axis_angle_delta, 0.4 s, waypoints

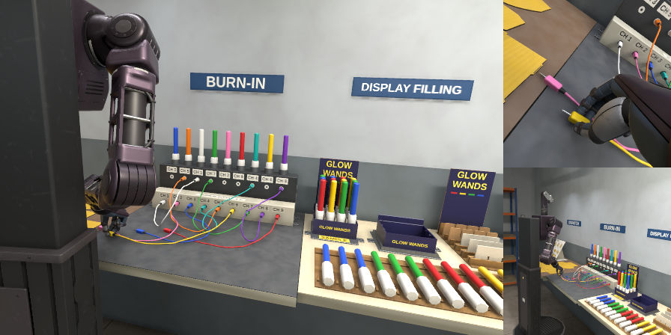R 229 0 20, 5 18 -98, 96 -27 0, 7, tips 12 29 104, 21 48 105, 6 49 105, -8 34 50, -18 32 46. Base. Camera -577 -445 421, 98 1 -20, 2 -100 5

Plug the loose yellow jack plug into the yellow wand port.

position: 2.1 -5.9 4.8; rotation: 0.13 0.17 -0.98 4.9; gripper: 0.0; thumb: 0.2 1.7 -0.6; index: -0.2 -0.9 -0.3; middle: -0.1 -0.8 -0.4; ring: 0.0 0.1 -0.3; little: 0.0 0.1 -0.2
base: 0.0 0.0 0.0
